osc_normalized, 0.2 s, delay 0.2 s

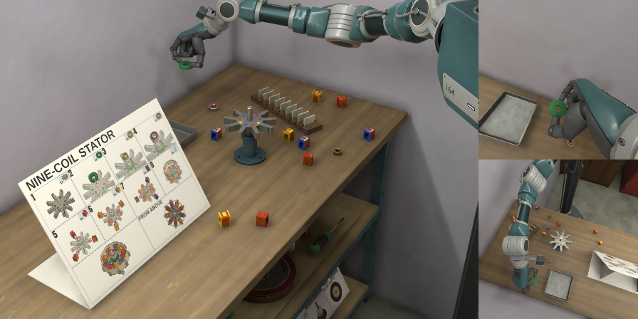R 505 -717 980, 30 21 -93, 58 -82 0, 21, tips 17 22 107, 17 71 108, 6 44 67, -10 41 60, -22 40 55. Base. Camera 895 1049 1858, -25 -80 -55, -95 30 -1

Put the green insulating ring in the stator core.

[-0.051, 0.203, 0.000, -0.001, 0.000, 0.197, 0.64, 0.000, 0.000, 0.000, 0.000, 0.000, 0.000, 0.000, 0.000, 0.000, 0.000, 0.000, 0.000, 0.000, 0.000, 0.000, 0.000, 0.000, 0.000]
